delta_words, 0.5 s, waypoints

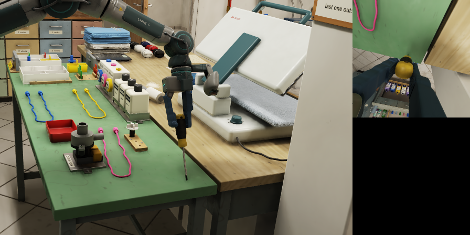R 68 485 1264, 16 90 -40, 93 -1 37, 31. Base. Camera 640, 3 35 94, 100 -8 0

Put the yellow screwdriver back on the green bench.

R left 21 down 77 away 54 tipaway 17 tipleft 7 close 31 B500500500
